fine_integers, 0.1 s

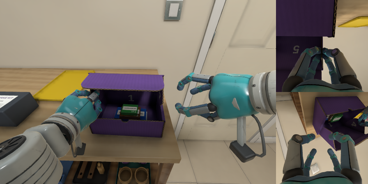R 384 -123 156, 67 44 -60, 37 51 78, 50, tips 0 -32 123, 32 0 123, 0 31 123, -31 0 123. L 427 133 124, 97 -4 -24, -14 70 -70, 2, tips 0 8 123, 8 0 123, 0 -7 124, -8 0 122. Base. Head 0 36. Camera 163 0 333, 81 0 -58, 0 -100 0
38353,-12288,15558,9036,22578,9891,4959,0,-3194,12316,3152,0,12297,0,3105,12302,-3128,0,12289,42730,13270,12447,-6834,17184,-5937,158,0,752,12321,796,0,12294,0,-746,12355,-839,0,12238,0,0,0,4,6204

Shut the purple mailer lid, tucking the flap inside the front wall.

38757,-12413,16280,10501,24510,10722,5568,0,-3537,12315,3552,0,12297,0,3441,12300,-3528,0,12289,42775,13250,12391,-6827,17189,-5928,0,0,-343,11684,-862,0,11259,0,1100,11184,726,100,11262,1,-2,1,19,6202
